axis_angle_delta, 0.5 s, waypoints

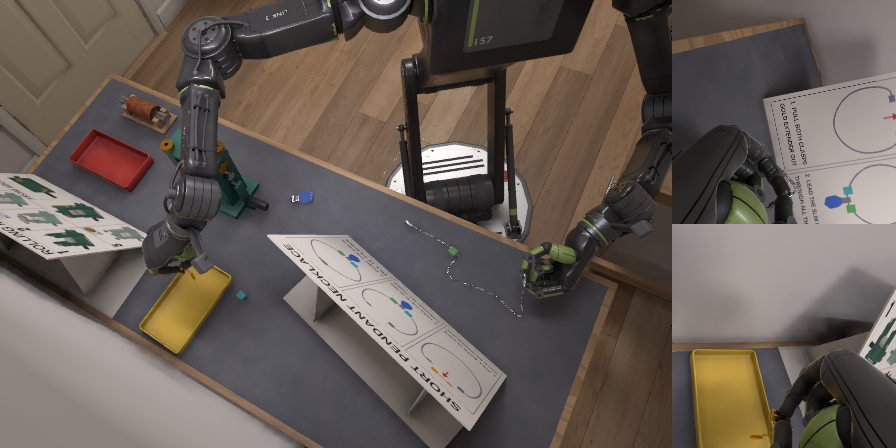R 407 -668 987, 0 -1 -100, 19 -98 1, 0, tips 18 37 106, 19 54 109, 6 44 63, -10 43 56, -22 42 51. L 503 -55 971, -5 -100 0, -80 4 60, 0, tips 17 -39 106, 19 -51 108, 7 -45 63, -10 -42 56, -22 -42 51. Base. Camera 778 -302 1871, -43 -7 -90, 10 99 -12

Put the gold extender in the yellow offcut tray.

right position: 0.5 -1.1 -3.7; thumb: 0.2 1.9 -1.1; index: 0.5 -2.1 -1.8; middle: 0.0 0.0 0.0; ring: 0.0 0.0 0.0; little: 0.0 -0.1 0.0
left position: 0.0 0.0 0.0; thumb: 0.3 -1.9 -1.3; index: 0.5 1.9 -1.5; middle: 0.0 0.0 0.0; ring: 0.0 0.0 0.0; little: 0.1 0.0 0.0
